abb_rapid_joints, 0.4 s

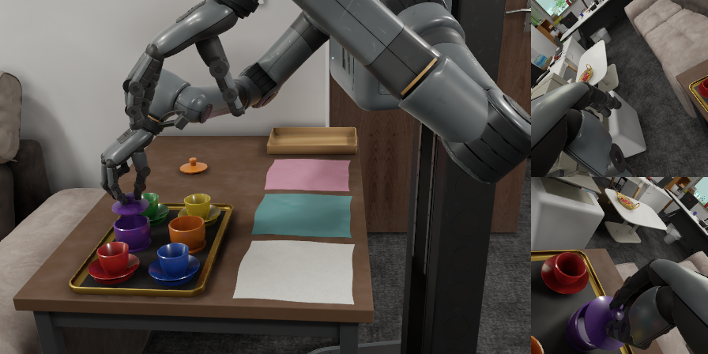R joints 39 21 -54 99 19 -74 45, 570 54 114, 0 0 -100, 92 39 0, 12, tips 16 31 124, 25 61 125, 6 58 124, -14 43 56. L joints -11 67 47 132 78 -97 21, 416 443 389, 0 0 -100, -100 0 0, 96, tips 17 13 122, 29 -106 123, 6 -107 125, -18 -107 121. Torso joints 659. Base. Camera 377 1150 584, -7 -92 -38, -99 9 -4
T_ROB_R: MoveAbsJ [38.8,20.9,-54.0,99.0,18.6,-73.6,45.0], vmax, fine, tool0;
T_ROB_R: g_MoveTo 11.5;
T_ROB_R: Set_thumb [16.3,31.0,123.8];
T_ROB_R: Set_index [24.7,60.6,125.0];
T_ROB_R: Set_middle [5.6,57.5,124.3];
T_ROB_R: Set_ring [-13.6,42.8,56.3];
T_ROB_L: MoveAbsJ [-11.3,66.5,46.6,131.7,78.0,-96.7,21.2], vmax, fine, tool0;
T_ROB_L: g_MoveTo 96.0;
T_ROB_L: Set_thumb [16.9,12.7,121.9];
T_ROB_L: Set_index [29.1,-106.0,123.5];
T_ROB_L: Set_middle [5.6,-106.9,124.6];
T_ROB_L: Set_ring [-18.0,-107.0,121.0];
Set_torso [658.6];
Set_base [0.0,0.0,0.0];

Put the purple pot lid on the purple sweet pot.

T_ROB_R: MoveAbsJ [38.7,19.7,-55.0,97.0,17.7,-71.9,45.3], vmax, fine, tool0;
T_ROB_R: g_MoveTo 0.0;
T_ROB_R: Set_thumb [18.2,43.0,120.7];
T_ROB_R: Set_index [23.7,51.6,122.0];
T_ROB_R: Set_middle [5.6,53.9,122.6];
T_ROB_R: Set_ring [-13.4,42.2,56.8];
